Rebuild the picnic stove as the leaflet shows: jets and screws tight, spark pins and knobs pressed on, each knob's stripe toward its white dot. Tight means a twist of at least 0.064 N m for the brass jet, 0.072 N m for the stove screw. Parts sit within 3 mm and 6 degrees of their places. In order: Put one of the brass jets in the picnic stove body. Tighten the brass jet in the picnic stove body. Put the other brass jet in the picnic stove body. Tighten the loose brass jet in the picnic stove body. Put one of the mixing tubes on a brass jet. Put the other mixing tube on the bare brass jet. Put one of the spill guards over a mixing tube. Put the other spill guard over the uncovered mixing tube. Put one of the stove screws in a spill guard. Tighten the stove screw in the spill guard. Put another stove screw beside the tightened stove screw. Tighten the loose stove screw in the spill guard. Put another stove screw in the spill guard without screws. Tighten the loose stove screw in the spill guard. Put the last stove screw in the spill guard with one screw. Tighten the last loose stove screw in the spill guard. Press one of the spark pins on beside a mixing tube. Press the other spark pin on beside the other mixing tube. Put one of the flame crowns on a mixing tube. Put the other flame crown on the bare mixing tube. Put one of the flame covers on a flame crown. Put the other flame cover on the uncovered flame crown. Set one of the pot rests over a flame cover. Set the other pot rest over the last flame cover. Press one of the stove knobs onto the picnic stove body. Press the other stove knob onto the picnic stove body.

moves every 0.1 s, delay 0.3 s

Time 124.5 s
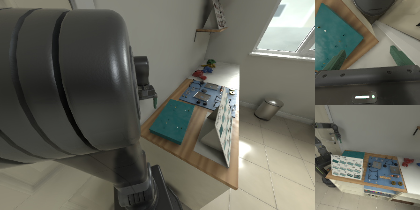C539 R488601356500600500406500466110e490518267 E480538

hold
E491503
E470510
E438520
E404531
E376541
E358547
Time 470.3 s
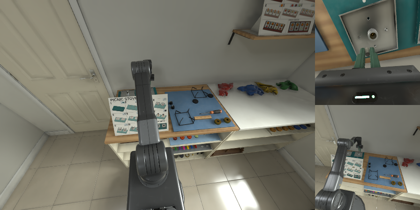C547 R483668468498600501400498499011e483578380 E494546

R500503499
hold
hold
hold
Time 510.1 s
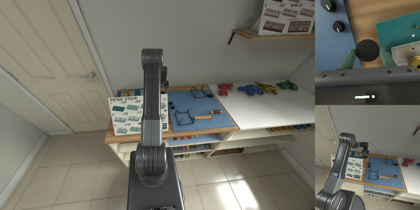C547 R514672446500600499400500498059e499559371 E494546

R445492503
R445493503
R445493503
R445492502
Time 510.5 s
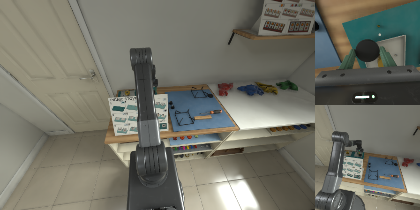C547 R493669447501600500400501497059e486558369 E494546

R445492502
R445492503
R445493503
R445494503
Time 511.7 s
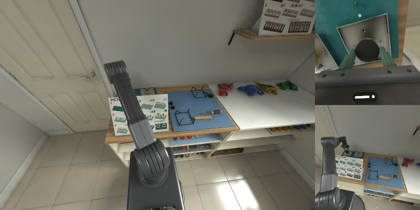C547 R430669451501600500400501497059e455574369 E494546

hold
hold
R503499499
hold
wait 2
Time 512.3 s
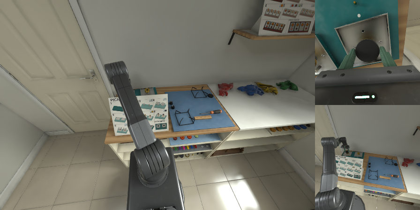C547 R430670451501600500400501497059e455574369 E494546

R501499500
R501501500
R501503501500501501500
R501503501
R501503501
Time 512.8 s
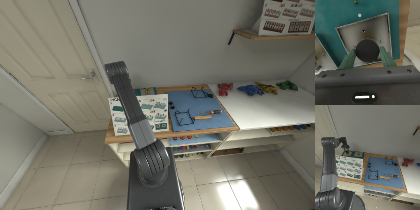C547 R430671451501600500400501497059e455574369 E494546

R501504500
R501504499
R501504499
R501503499
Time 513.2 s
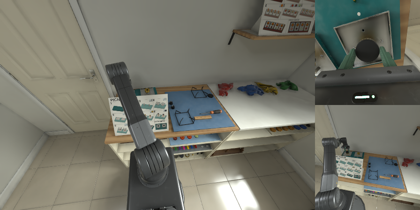C547 R430672452500600500400500498059e455576370 E494546

R501501499
hold
hold
R501500499500500500514
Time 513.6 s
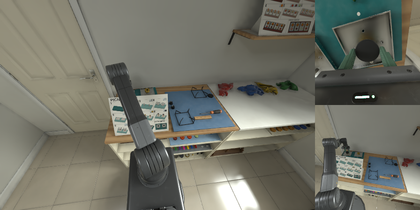C547 R431674451500600500400500498059e455577370 E494546

R501500499500500500512
hold
hold
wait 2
R501496499
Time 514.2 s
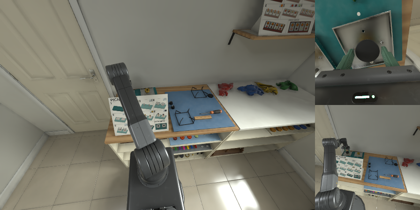C547 R431674452500600500400500498067e455577370 E494546

R501491499
R501484499500500500505
R501479499
R501478499
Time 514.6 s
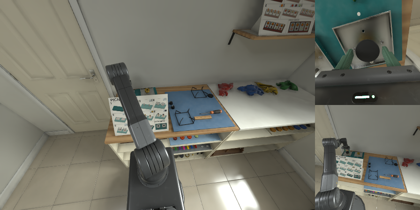C547 R431674451500600500400500498071e455577370 E494546

R501481499
R501487499
hold
hold
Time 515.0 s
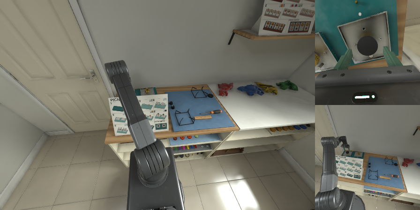C547 R431666452500600500400500498076e456573369 E494546

hold
hold
B500498500
B500488500
B500472500
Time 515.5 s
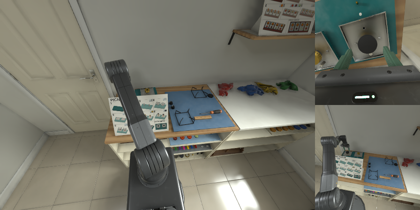C547 R431664451500600500400500498076e456572368 E494546

B500457500
B500448500
B500444500
B500445500
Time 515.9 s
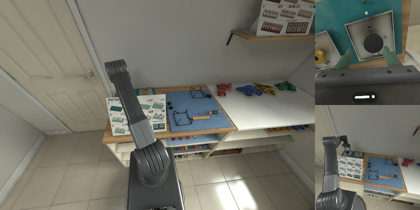C547 R432664452501600500400501498076e458572368 E494546

B500451500
B500463500
B500479500
hold
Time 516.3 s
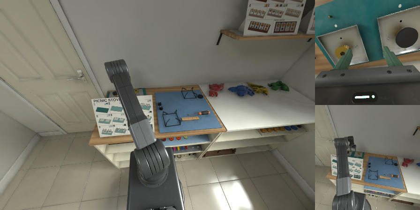C547 R430664451500600500400500498076e453572368 E494546

hold
hold
hold
hold
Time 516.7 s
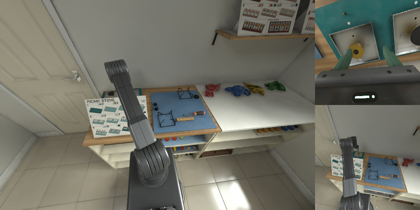C547 R430664451500600500400500498076e455572368 E494546

R511499499501501500500
R522500500501502500500
R536500501502503500500
R547502501503504500500
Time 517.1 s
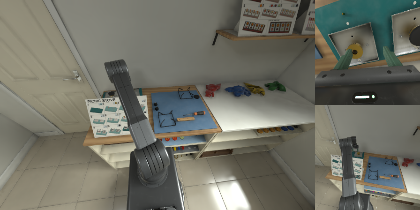C547 R431664451500600500400500498076e456572368 E494546

R554502500503504500500
R557501501503504500500
R558501501503505500500
R558502501503505500500
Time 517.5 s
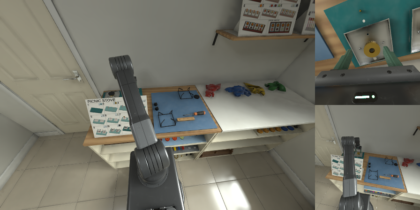C547 R444665452500600503400500502076e463567368 E494546

R557502501503505500500
R557503501503505499500
R557502501504504499500
R557502501504504499500
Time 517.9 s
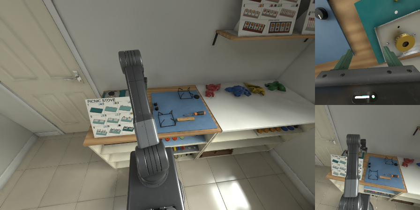C547 R468666453500600507400500509076e475560369 E494546

R557502501503505499500
R557502501503505499500
R557502501503505499500
R557502501503505499500
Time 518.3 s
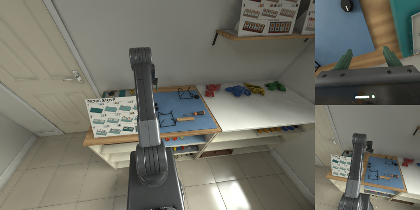C547 R495667454502599513401500516076e487558369 E494546

R557502501503505499500
R556502501503505499500
R556502501503505499500
R556502501503504499500
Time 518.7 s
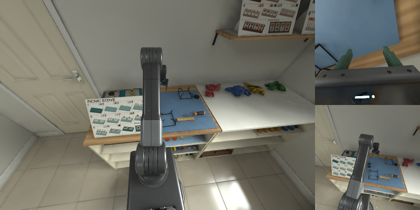C547 R520668455504599517403500523076e499558370 E494546

R557502501504504498500
R557502501504505498500
R556502500503505499500
R556501501503505499500
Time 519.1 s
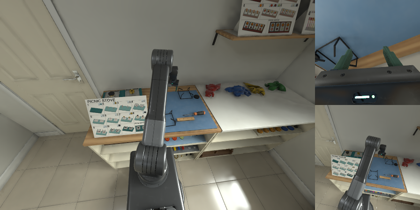C547 R544670456506598520404499530076e512560371 E494546

R556502501503505498500
R557502501503505498500
R557502501503505498500
R556501500503505498500
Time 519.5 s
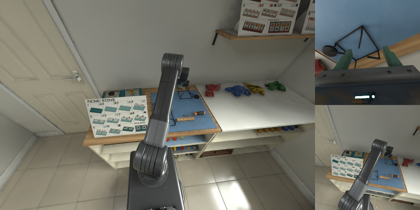C547 R568671457509597524407499537076e524565372 E494546

R555503500503505498500
R554506501503504498500
R546517500503504499500
R534527500503503499500
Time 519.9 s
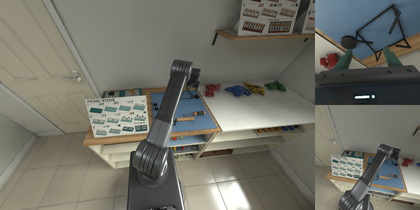C547 R593672457513595527410500543076e536574373 E494546

R518528500
R506521500
R500511499
hold
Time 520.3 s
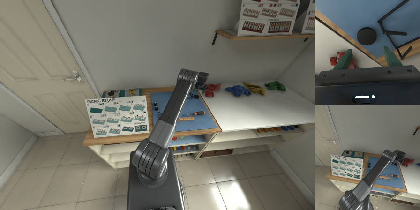C547 R609679458515594530412499547076e547587374 E494546

hold
hold
hold
hold
R498498499
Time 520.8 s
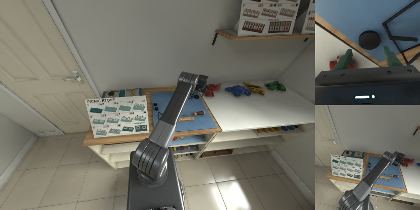C547 R611686458516594530412499547076e549592375 E494546

R496498499
hold
R498499499
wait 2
R497506499
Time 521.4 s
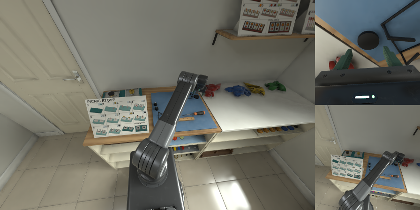C547 R611686458516594530412500547076e548591375 E494546

R495513499500501499500
R496516499
R498513500
R500507499
hold
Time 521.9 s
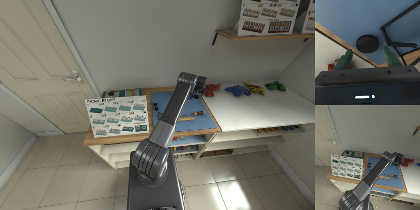C547 R610689458516594530412500548076e548592376 E494546

hold
R499499499500500500460
R499499499500500500460
R499499499500500500460
R499499499500500500460
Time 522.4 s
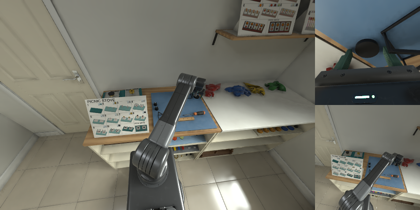C547 R609692458517594530412500548076e548595376 E494546

R499499499500500500490
R499499499500500500490
R499499499500500500490
hold
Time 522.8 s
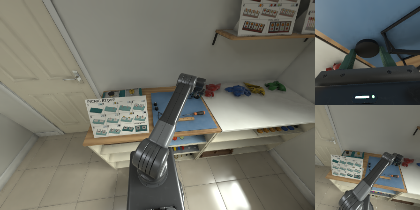C547 R609693458517594530412500548058e548595376 E494546

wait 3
R499489499
R499478499
R497463499
R492455499500499500500
R475459499500498500500
R458471499500496500500
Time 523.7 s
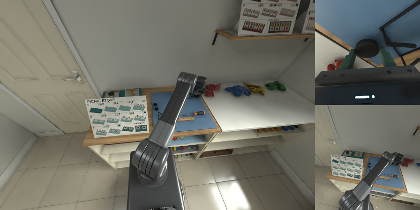C547 R609687458517594530412500548058e547592375 E494546

R447484499500495500500
R444492499500495500500
R443496499500495500500
R442496500500495500500
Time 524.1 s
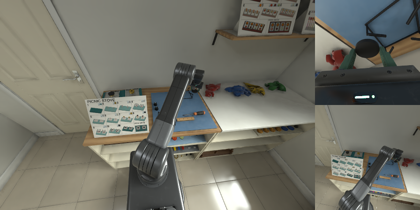C547 R597672458515594531410500544058e541578373 E494546

R442496499500495500500
R443496499500495500500
R443496499500495500500
R443496499500495501500
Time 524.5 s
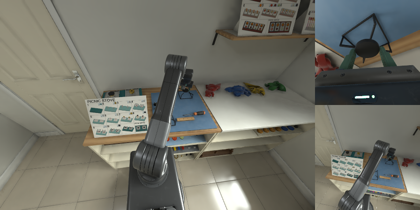C547 R573671459513594532407500538058e529567372 E494546

R443496499500495501500
R443496499500495500500
R443496499500495500500
R443496499500495500500
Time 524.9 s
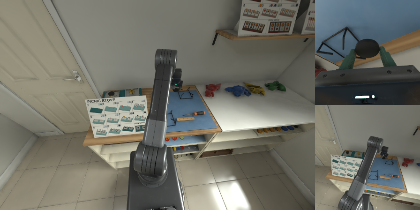C547 R552670458511594533405500532058e516560370 E494546

R444496500500495500500
R443497499500495500500
R443497499500494500500
R443496499500494501500
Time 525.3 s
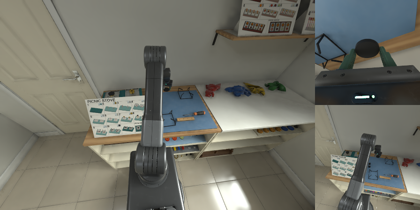C547 R528669458509594533403500525058e504556369 E494546

R444496499500495501500
R444496499500495500500
R443496499500495500500
R443496499500495500500
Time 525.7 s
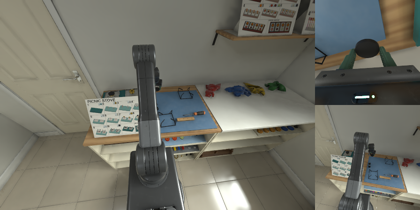C547 R504668458506594534401500517058e491554367 E494546

R444496499500495501500
R444496499500495501500
R444496500500495500500
R445497499500495500500
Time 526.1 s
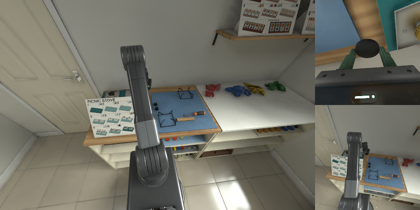C547 R476666458504594534400501509058e479555365 E494546

R447500499501495500500
R453503499501495501500
R468508499500497501500
R484511499
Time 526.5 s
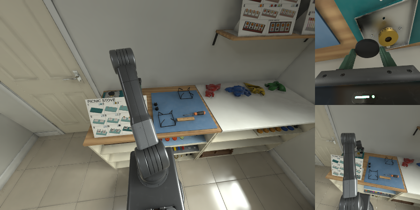C547 R453665458501594534400501502058e468557364 E494546

R494508499500499500500
hold
hold
hold
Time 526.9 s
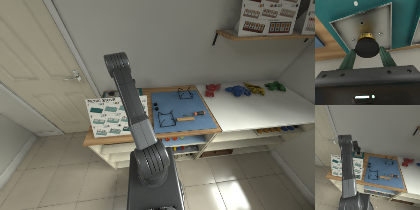C547 R440670458500594534400500498058e461562364 E494546

hold
hold
R502499500
R503499499
R503499499
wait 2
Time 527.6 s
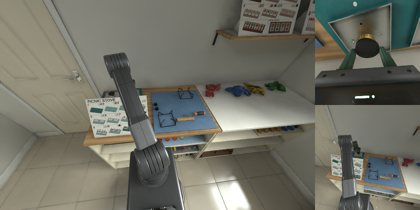C547 R440670458500594534400501497058e460563364 E494546

hold
R501500499
R501502499
R501504499501500501500
R501504499
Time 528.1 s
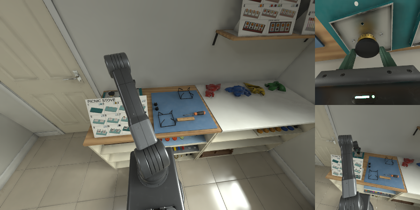C547 R441670458500594534400501497058e460562364 E494546

R501503499
R501503499
R501504499
R501504499
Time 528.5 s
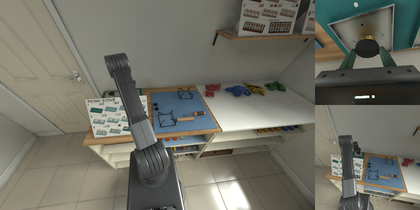C547 R441672458499594535400500497058e460563365 E494546

hold
hold
R500500499500500500515
R500500499500500500513
